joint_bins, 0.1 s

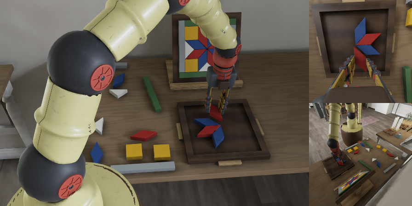R joints 47 30 31 77 0 42 133, 464 -471 73, 0 0 -100, 0 100 0, 38. Torso joints 234. Base. Camera -317 -177 870, 72 -6 -70, -8 -100 0

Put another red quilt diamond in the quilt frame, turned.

128 127 128 129 128 128 128 62 128 128 128 128
